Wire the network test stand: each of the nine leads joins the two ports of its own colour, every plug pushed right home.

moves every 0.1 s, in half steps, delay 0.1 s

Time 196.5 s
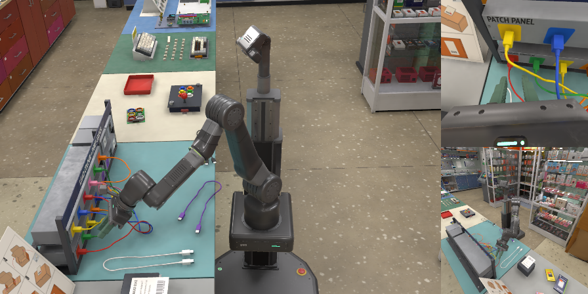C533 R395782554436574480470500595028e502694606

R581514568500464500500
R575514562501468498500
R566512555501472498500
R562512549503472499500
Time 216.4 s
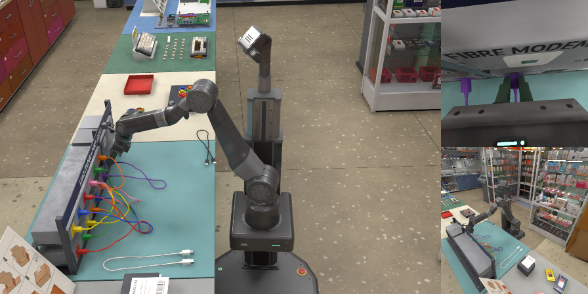C533 R373796676450586499499500600015e477703643

R485500500502500501500
R494500498500500500500
R501500496
hold
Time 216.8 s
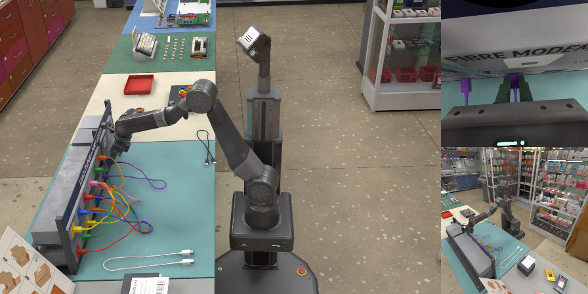C533 R373796676451587500499500600015e478703643

hold
hold
R499500497500500500513
hold
hold
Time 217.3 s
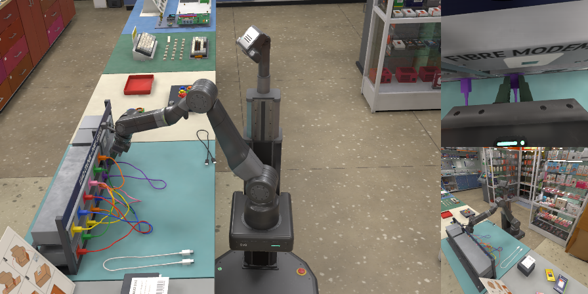C533 R372796676450587500500500600025e478703643

hold
R503496497
hold
hold
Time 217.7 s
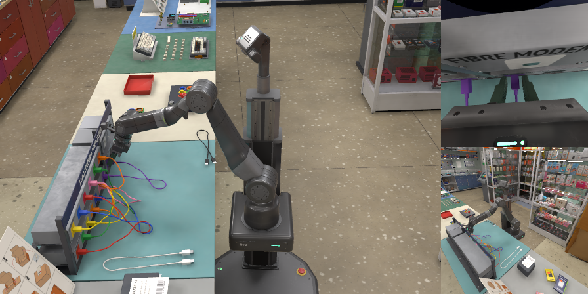C533 R372796676450587500500500600028e478703643

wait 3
R502498501
hold
hold
R503498499
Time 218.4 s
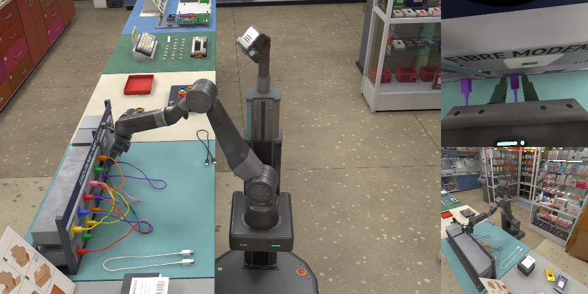C533 R372796676450587500500500600028e478703643

hold
R503494499500500500497
R511482499500500500497
R523466499500496500500
R548452501500482500500
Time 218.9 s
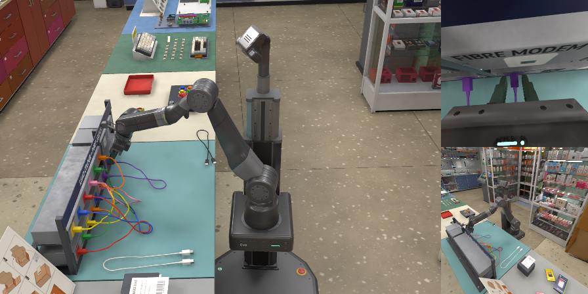C533 R374792676450587499499500600025e481701643

R570450504500466500500
R592464508500454500500
R605486513500448500500
R613502515500446500500
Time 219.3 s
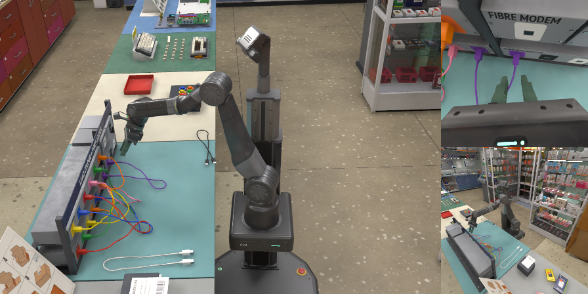C533 R392785679453587484469500595025e494695645

R615508514500446500500
R615510514500444500500
R617510514501444498500
R617512516501444498500
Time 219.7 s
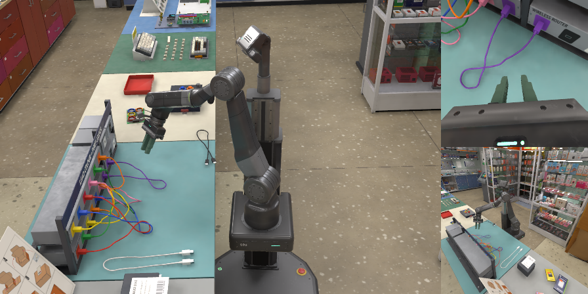C533 R416787682462587467434499575025e503693648

R617512514499442497500
R619512515499442497500
R620512518501442498500
R620512518500442500500
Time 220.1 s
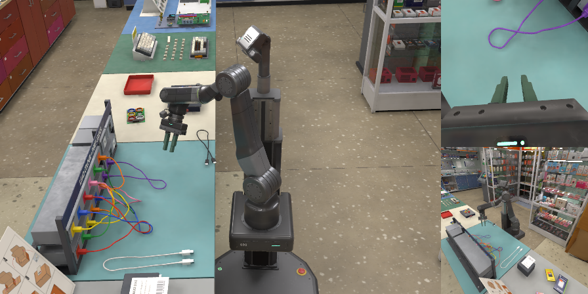C533 R441789686478587455409499542025e508692651

R621514516501442498500
R621512516501442498500
R621512516501442498500
R617512516501444498500
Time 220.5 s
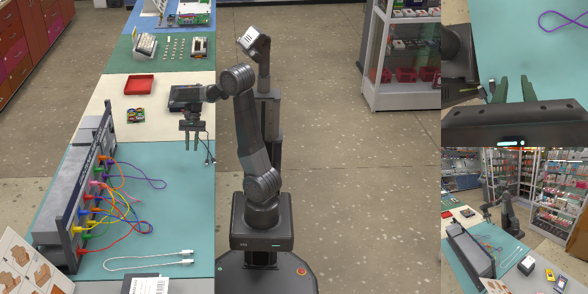C533 R466792689498586450400499501025e511691653

R607514513501448498500
R582518507501462498500
R552520500501476498500
R524512497501488498500
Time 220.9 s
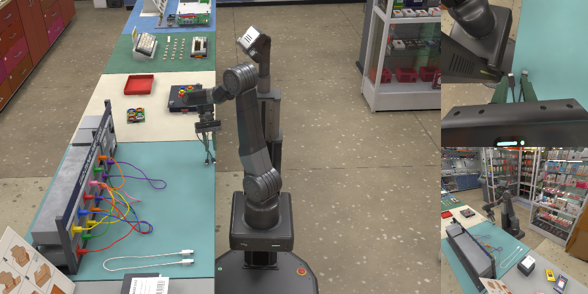C533 R483796691512586451404499474025e513691653

R509504499
hold
hold
R505518491503500499500
R507536485
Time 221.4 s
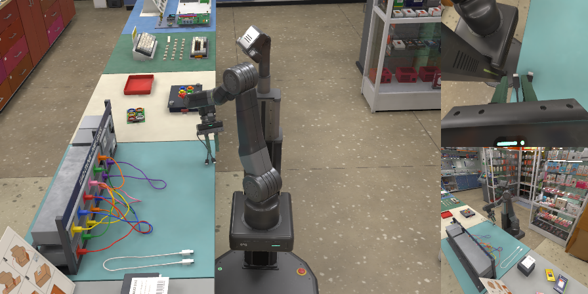C533 R484796691514586452404500472025e513691654

R506546481502500501500
R504544487
R496532505
R490516524
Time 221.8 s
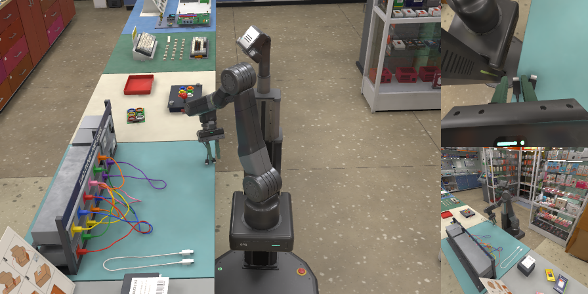C533 R485806688514587453404500472025e510693657

R491504522
hold
hold
hold
